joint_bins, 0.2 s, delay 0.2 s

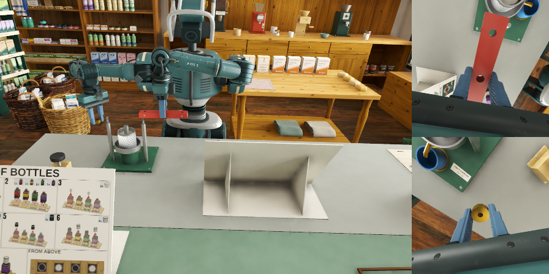R joints 101 96 -86 130 99 -102 -16, 289 -392 161, 0 0 -100, 77 -64 0, 29. L joints 107 -3 -81 78 105 -101 -8, 401 -93 250, 1 1 -100, -100 1 -1, 30. Torso joints 389. Base. Camera 1396 51 688, -88 2 -47, 0 100 3

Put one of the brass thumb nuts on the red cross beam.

128 128 128 128 128 128 128 0 128 128 128 128 128 128 128 0 128 128 111 128
